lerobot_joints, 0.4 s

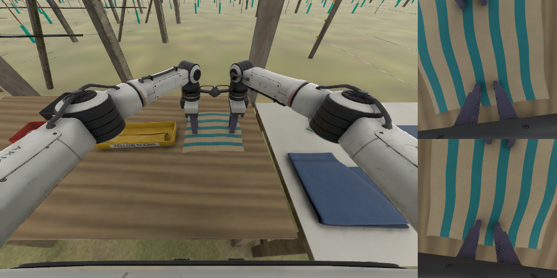R joints 84 7 -88 41 -95 86 -56, 618 -107 14, 1 0 -100, 100 0 1, 28. L joints 84 0 -88 36 85 -85 -54, 615 64 14, 1 0 -100, -100 0 -1, 28. Torso joints 354. Base. Head 0 49. Camera 148 0 470, 66 0 -75, 0 -100 0
{"right_j1.pos": 83.7, "right_j2.pos": 7.0, "right_j3.pos": -88.4, "right_j4.pos": 41.3, "right_j5.pos": -95.1, "right_j6.pos": 85.6, "right_j7.pos": -55.7, "right_grip.pos": 22, "left_j1.pos": 83.8, "left_j2.pos": 0.1, "left_j3.pos": -88.5, "left_j4.pos": 35.6, "left_j5.pos": 84.7, "left_j6.pos": -85.4, "left_j7.pos": -54.2, "left_grip.pos": 22, "t1.pos": 354.1, "forward.pos": 0.0, "left.pos": 0.0, "turn_left.pos": 0.0, "pan.pos": 0.0, "tilt.pos": 48.8}

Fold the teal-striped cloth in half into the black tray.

{"right_j1.pos": 83.5, "right_j2.pos": 6.4, "right_j3.pos": -88.3, "right_j4.pos": 40.1, "right_j5.pos": -94.7, "right_j6.pos": 86.1, "right_j7.pos": -56.4, "right_grip.pos": 19, "left_j1.pos": 83.4, "left_j2.pos": 0.1, "left_j3.pos": -88.3, "left_j4.pos": 35.3, "left_j5.pos": 85.0, "left_j6.pos": -85.8, "left_j7.pos": -54.5, "left_grip.pos": 22, "t1.pos": 353.9, "forward.pos": 0.0, "left.pos": -0.1, "turn_left.pos": 0.0, "pan.pos": 0.1, "tilt.pos": 48.8}
